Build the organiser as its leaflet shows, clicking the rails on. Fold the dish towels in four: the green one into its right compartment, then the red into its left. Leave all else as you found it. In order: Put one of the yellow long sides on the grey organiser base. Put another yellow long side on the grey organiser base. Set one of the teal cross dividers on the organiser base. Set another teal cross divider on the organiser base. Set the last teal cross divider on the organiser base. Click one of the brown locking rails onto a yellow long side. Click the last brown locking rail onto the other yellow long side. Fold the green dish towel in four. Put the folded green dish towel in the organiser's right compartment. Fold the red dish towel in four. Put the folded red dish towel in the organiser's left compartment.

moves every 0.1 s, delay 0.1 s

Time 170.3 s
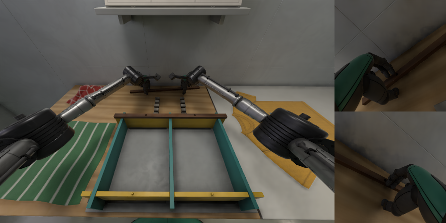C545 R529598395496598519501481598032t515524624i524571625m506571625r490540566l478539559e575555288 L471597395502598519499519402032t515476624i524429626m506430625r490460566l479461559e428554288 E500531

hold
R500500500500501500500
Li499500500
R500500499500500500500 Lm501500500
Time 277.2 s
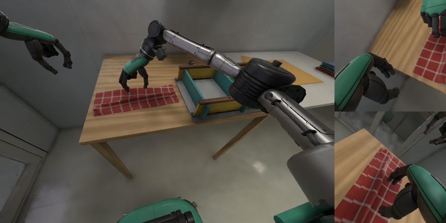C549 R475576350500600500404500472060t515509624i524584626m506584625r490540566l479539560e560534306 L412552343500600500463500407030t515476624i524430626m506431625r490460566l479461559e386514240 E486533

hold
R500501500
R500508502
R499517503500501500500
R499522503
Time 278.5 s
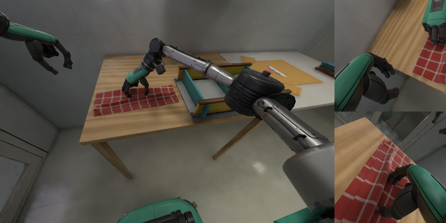C549 R475588352499600501404499473060t515509624i524584626m506584625r490540566l479539560e559540305 L412552343500600500463500407030t515476624i524430626m506431625r490460566l479461559e386515240 E486533

R501505500
Ri500501500
Rm500501501
Rt501501501
R500504500499500499500m500501501
R500504500499500498500t501504500i500497500m500498500
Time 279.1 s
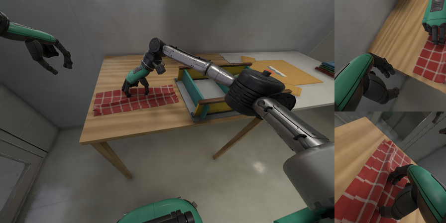C549 R475587351499600501404500473060t515509624i524584625m506584625r490540566l479539560e559540305 L412552343500600500463500407030t515476624i524430626m506431625r490460566l479461559e386515240 E486533

Ri500494500m500495500
hold
Rt500504500i500495501m500495501
Rt500505500i500495500m500496500
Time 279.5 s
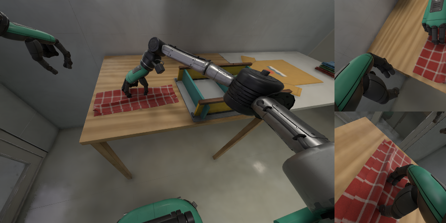C549 R475587351500600500404501473055t515511624i524581625m506581625r490540566l479539560e558539305 L412552343500600500463500407030t515476624i524430626m506431625r490460566l479461559e387515240 E486533

Ri500495500m500495500
R502504501t500504500i500495500m500495500
Rt500505500i500495500m500496500
Ri500495500m500496500
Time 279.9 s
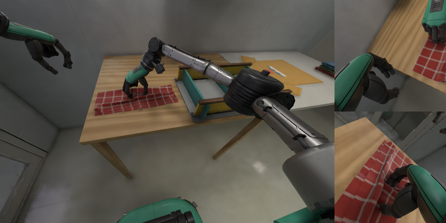C549 R475587351500600500404500473047t515514624i524577625m506576625r490540566l479539560e558539305 L412552343500600500463500407030t515476624i524430626m506431625r490460566l479461559e386515240 E486533

Rt500505500i500495500m500496500
Rt500505500i500495500m500496500
Rt500505500i500495500m500496500
Rt500505500i500495500m500496500
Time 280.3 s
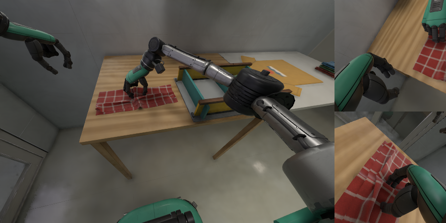C549 R475587351500600500404501473039t515518625i524572625m506571625r490540566l479539560e558539305 L412552343500600500463500407030t515476624i524430626m506431625r490460566l479461559e386515240 E486533

Rt500506500i500495500m500496500
Rt500506500i500495500m500496501
Rt500506500i500495500m500496501
Rt500507500i500495500m500495500
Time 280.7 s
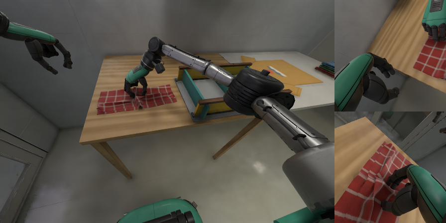C549 R475587351501600500404501474030t515522625i524567625m507567625r490540566l479539560e558539305 L412552343500600500463500407030t515476624i524430626m506431625r490460566l479461559e386515240 E486533

Rt500507500i500494500m500494500
Rt500508500i500494500m500494500
Rt500508499i500494500m500494500
Rt500508499i500494500m500494500
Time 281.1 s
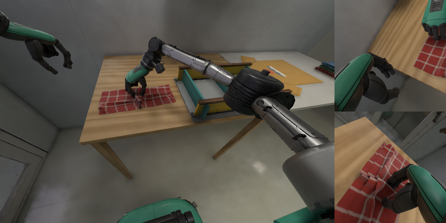C549 R475587352501600500404501473018t515527625i524561626m507560626r490540566l479539560e558539305 L412552343500600500463500407030t515476624i524430626m506431625r490460566l479461559e386515240 E486533

R500504500500500500500t500508499i500494500m500494500
R501504500t500507500i500494500m500494500
Rt501506499i500493499m500494499
Rt501507499i500493498m499493499
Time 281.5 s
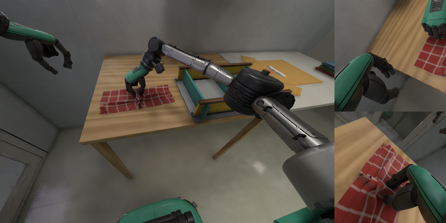C549 R475587351500600501404501473005t514534625i524554626m507554626r490540566l479539560e558539305 L412552343500600500463500407030t515476624i524430626m506431625r490460566l479461559e387515240 E486533

Rt501505499i499497499m499497499
Rt501510498i498496499m499496498r500500499l500500499
Rt502514496i498494498m499494497r500500497l500500497
Rt502516495i498493497m499492496
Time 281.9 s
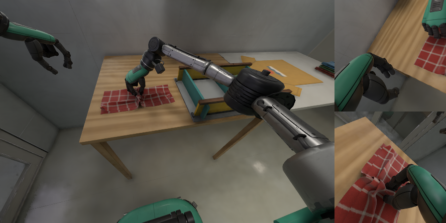C549 R475587351500600501404501473002t514535625i524551626m506552626r490540566l479539559e559539305 L412552343500600500463500407030t515476624i524430626m506431625r490460566l479461559e386515240 E486533

Rt502516495i498493497r500500497l501500497
Rr500500497
Rr500500497l501500498
Rr500500497l500500498
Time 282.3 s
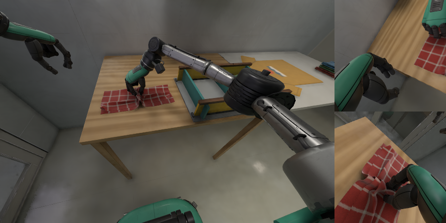C549 R475587351501600501404501473001t514535625i524551626m506552626r490540562l479539555e559539305 L412552343500600500463500407030t515476624i524430626m506431625r490460566l479461559e386515240 E486533

Rr500500497l500500498
Rl500500498
R500499500500500500500r500501498l500501498
R501492500
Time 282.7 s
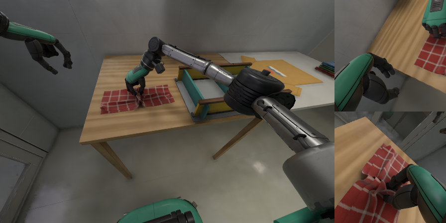C549 R475587351501600501404501473001t514535625i524551626m506552626r490540559l479540553e559539305 L412552343500600500463500407030t515476624i524430626m506431625r490460566l479461559e386515240 E486533

R501481500r500501499
R501465500r499501499l500501499
R501453499
R501447499r500501499l500501499e497474502
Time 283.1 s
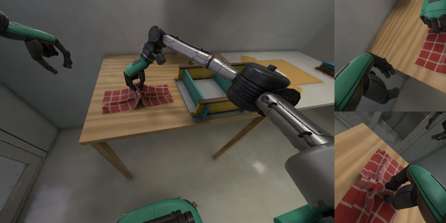C549 R475577351500600501404501473001t514535625i524551626m506552626r490541557l478541551e559536305 L412552343500600500463500407030t515476624i524430626m506431625r490460566l479461559e386514240 E486533

R501447499499500499500r500502499e495472500
R501447500
R501449499
R501457499500500500500
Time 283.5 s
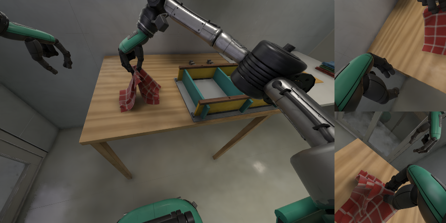C549 R476555351501600500404501473001t514535625i524551626m506552626r490543556l478542551e557526306 L412552343500600500463500407030t515476624i524430626m506431625r490460566l479461559e387514240 E486533

R501469499
R500484500
hold
R500500500
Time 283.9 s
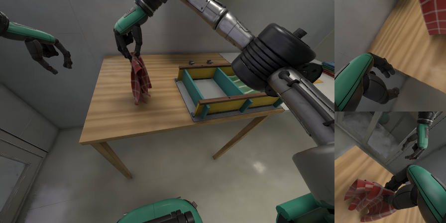C549 R476544351501600500404501474001t514535625i524551626m506552626r490543556l478542551e554519305 L412552343500600500463500407030t515476624i524430626m506431625r490460566l479461559e387515240 E486533

hold
hold
hold
hold
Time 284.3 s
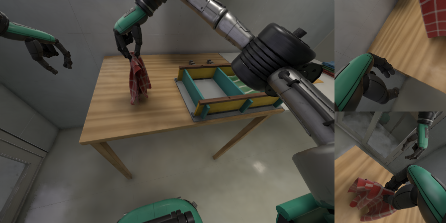C549 R476544351501600500404501474001t514535625i524551626m506552626r490543556l478542551e554519305 L412552343500600500463500407030t515476624i524430626m506431625r490460566l479461559e386515240 E486533

hold
hold
hold
hold
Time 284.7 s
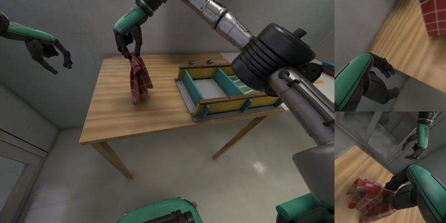C549 R476544351501600500404501474001t514535625i524551626m506552626r490543556l478542551e554519305 L412552343500600500463500407030t515476624i524430626m506431625r490460566l479461559e387515240 E486533

hold
hold
hold
hold
